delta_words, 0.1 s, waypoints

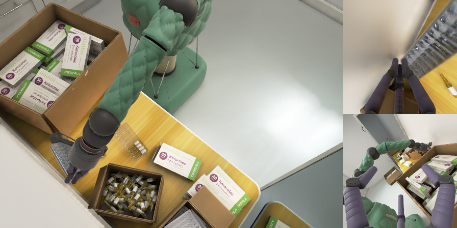R -323 567 751, 59 7 -81, -81 3 -59, 102. L -233 829 193, -46 78 -43, -24 35 90, 10. Camera 884, 7 89 45, 100 -8 0

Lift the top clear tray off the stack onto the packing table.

R right 1 near 1 open 1 L down 5 tipaway 0 close 10
